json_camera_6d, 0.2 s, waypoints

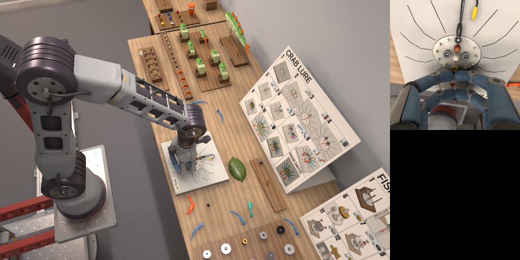R -52 120 1020, -17 57 80, 44 77 -45, 1, tips 18 -9 130, 18 8 131, -18 6 130, -18 -6 130. Camera 929, 1 -58 -82
{"arm": {"position": [-0.052, 0.120, 1.020], "rotation": [0.881, -0.277, 0.383, 0.441, 0.774, -0.455], "gripper": 0.001, "thumb": [0.018, -0.009, 0.130], "index": [0.018, 0.008, 0.131], "middle": [-0.018, 0.006, 0.130], "ring": [-0.018, -0.006, 0.130]}}

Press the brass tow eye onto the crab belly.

{"arm": {"position": [-0.053, 0.122, 1.023], "rotation": [0.881, -0.277, 0.383, 0.441, 0.774, -0.454], "gripper": 0.000, "thumb": [0.018, -0.006, 0.128], "index": [0.018, 0.002, 0.128], "middle": [-0.018, 0.001, 0.127], "ring": [-0.018, -0.001, 0.127]}}
